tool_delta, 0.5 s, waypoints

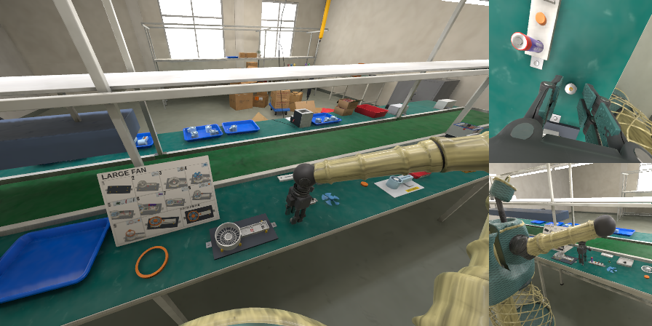R 219 609 455, 0 100 1, 31 1 -95, 38. Head -10 36. Camera 658, 0 58 81, 100 0 0

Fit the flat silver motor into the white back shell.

R499501522500500500501 E501500
